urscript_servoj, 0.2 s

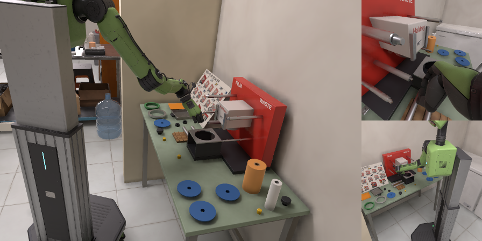R joints -1 38 69 -80 150, 338 -594 129, 34 -31 -89, -80 -59 -10, 0, tips 18 36 106, 19 58 107, 6 44 74, -10 40 67. Torso joints 875. Base. Camera -978 -714 775, 88 15 -44, 21 -98 8
servoj([-0.0106, 0.6658, 1.1982, -1.4029, 2.6155])
rq_move(254)
set_thumb([0.018, 0.036, 0.106])
set_index([0.019, 0.058, 0.107])
set_middle([0.006, 0.044, 0.074])
set_ring([-0.010, 0.040, 0.067])
set_torso([0.875])
set_base([0.000, 0.000, 0.0000])

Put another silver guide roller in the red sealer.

servoj([-0.0413, 0.6806, 1.3095, -1.4100, 2.3902])
rq_move(212)
set_thumb([0.016, 0.025, 0.106])
set_index([0.017, 0.070, 0.107])
set_ring([-0.010, 0.040, 0.066])
set_base([0.000, 0.000, 0.0005])
